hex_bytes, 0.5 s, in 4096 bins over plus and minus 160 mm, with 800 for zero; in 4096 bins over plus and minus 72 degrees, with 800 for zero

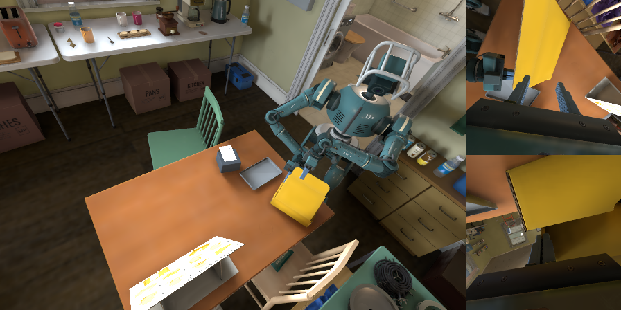R 468 1044 731, -58 13 -81, 81 -2 -59, 2. L 502 898 683, -11 98 -19, -51 -22 -83, 52. Base. Camera 1147, 12 76 64, 99 -16 0

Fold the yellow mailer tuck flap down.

800800800800800800FFD72A6D09E280C80280E864800800800
